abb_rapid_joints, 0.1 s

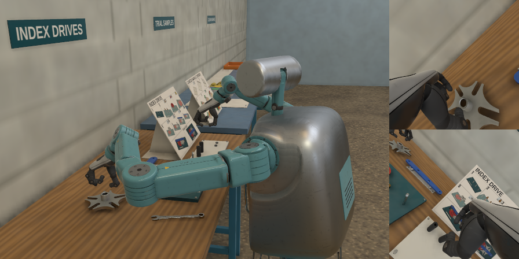R joints 81 64 -44 111 77 -84 21, 532 -303 143, 0 0 -100, 94 34 0, 13, tips 17 27 106, 18 66 108, 6 43 74. L joints 93 48 -74 98 52 -83 64, 621 278 64, 0 0 -100, -96 -28 0, 29, tips 16 -17 107, 16 -77 107, 6 -44 74. Torso joints 224. Base. Camera -273 1158 632, 49 -82 -29, -86 -50 -2
T_ROB_R: MoveAbsJ [80.6,63.5,-44.1,110.7,76.7,-83.7,20.8], vmax, fine, tool0;
T_ROB_R: g_MoveTo 12.6;
T_ROB_R: Set_thumb [17.1,27.2,106.2];
T_ROB_R: Set_index [17.5,66.2,107.8];
T_ROB_R: Set_middle [6.5,43.5,73.8];
T_ROB_L: MoveAbsJ [92.7,48.4,-74.3,97.5,52.2,-82.9,63.7], vmax, fine, tool0;
T_ROB_L: g_MoveTo 28.7;
T_ROB_L: Set_thumb [16.3,-16.6,106.6];
T_ROB_L: Set_index [16.2,-77.1,107.4];
T_ROB_L: Set_middle [5.9,-43.6,74.3];
Set_torso [224.0];
Set_base [0.0,0.0,0.0];

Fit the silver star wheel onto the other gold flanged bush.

T_ROB_R: MoveAbsJ [80.6,63.5,-44.2,110.9,76.5,-83.8,21.0], vmax, fine, tool0;
T_ROB_R: g_MoveTo 12.3;
T_ROB_R: Set_thumb [17.6,27.4,107.1];
T_ROB_R: Set_middle [6.5,43.4,73.2];
T_ROB_L: MoveAbsJ [92.5,48.4,-74.4,97.5,52.0,-82.6,63.8], vmax, fine, tool0;
T_ROB_L: g_MoveTo 28.8;
T_ROB_L: Set_thumb [16.2,-16.2,106.4];
T_ROB_L: Set_index [16.3,-77.3,107.5];
T_ROB_L: Set_middle [5.9,-43.6,74.5];
Set_base [0.0,0.1,0.0];
